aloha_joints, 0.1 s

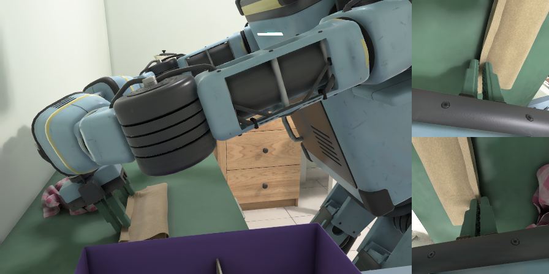R joints 94 13 -83 69 91 -99 -35, 477 -62 805, -43 -1 -90, 90 2 -43, 3. L joints 99 17 -91 72 97 -93 -34, 477 82 803, -42 -1 -91, -91 -2 42, 8. Torso joints 417. Base. Camera 371 716 1153, -10 -95 -28, -99 11 -4
[1.724, 0.290, -1.589, 1.252, 1.698, -1.627, -0.589, 0.08, 1.649, 0.222, -1.455, 1.201, 1.585, -1.726, -0.608, 0.03, 0.417, 0.000, 0.000, 0.000]

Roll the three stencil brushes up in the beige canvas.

[1.724, 0.299, -1.587, 1.276, 1.699, -1.626, -0.574, 0.16, 1.647, 0.231, -1.452, 1.225, 1.587, -1.728, -0.592, 0.16, 0.417, 0.000, 0.000, 0.000]
